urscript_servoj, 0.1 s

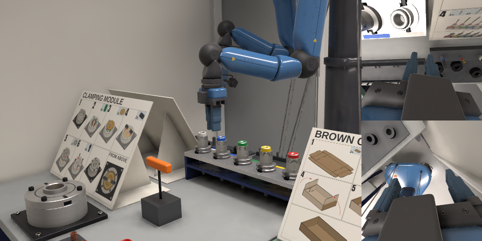R joints -8 -16 136 0 -109 -3, 347 -175 234, 18 3 -98, 20 -98 1, 94. L joints 12 0 105 -2 -105 10, 425 296 148, 0 3 -100, 39 -92 -3, 20. Torso joints 784. Base. Camera 557 1497 427, -2 -98 -21, -100 3 -5
servoj([-0.1476, -0.2823, 2.3665, 0.0029, -1.9003, -0.0579]) # right
rq_move(0) # right
servoj([0.2075, -0.0004, 1.8312, -0.0344, -1.8263, 0.1820]) # left
rq_move(202) # left
set_torso([0.784])
set_base([0.000, 0.000, 0.0000])

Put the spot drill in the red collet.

servoj([-0.1467, -0.2823, 2.3663, 0.0039, -1.9000, -0.0585]) # right
servoj([0.0553, 0.0074, 1.7619, -0.0210, -1.7647, 0.1644]) # left
set_base([0.000, 0.000, -0.0002])
